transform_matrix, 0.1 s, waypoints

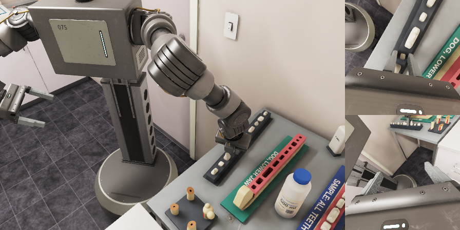R 355 -71 252, -31 79 -52, 95 28 -15, 110. L 245 562 45, -33 8 -94, 26 97 0, 28. Base. Camera 874 498 764, -72 -18 -66, -20 98 -5
right matrix: -0.022 0.949 -0.315 0.355 0.544 0.275 0.792 -0.071 0.839 -0.154 -0.522 0.252; gripper: 0.110
left matrix: -0.908 0.256 -0.332 0.245 0.242 0.967 0.084 0.562 0.343 -0.004 -0.939 0.045; gripper: 0.028
base: 0.000 0.000 0.000

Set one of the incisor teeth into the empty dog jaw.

right matrix: -0.022 0.949 -0.315 0.355 0.544 0.276 0.792 -0.071 0.839 -0.154 -0.523 0.252
left matrix: -0.909 0.257 -0.329 0.244 0.239 0.967 0.092 0.561 0.342 0.005 -0.940 0.044; gripper: 0.000
